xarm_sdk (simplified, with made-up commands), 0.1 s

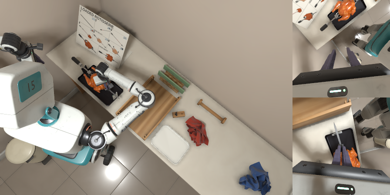R 400 -114 129, 0 1 -100, -68 73 1, 7. L 311 206 348, 9 0 -100, -76 -64 -7, 46. Base. Camera 14 -418 1286, 33 3 -94, 32 -94 9
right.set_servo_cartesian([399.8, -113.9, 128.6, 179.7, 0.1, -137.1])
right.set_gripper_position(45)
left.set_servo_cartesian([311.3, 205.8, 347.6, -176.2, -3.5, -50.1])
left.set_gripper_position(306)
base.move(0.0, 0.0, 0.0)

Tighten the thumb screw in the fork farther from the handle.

right.set_servo_cartesian([399.7, -113.9, 128.5, 179.7, 0.1, -158.1])
right.set_gripper_position(0)
base.move(0.0, 0.1, 0.0)
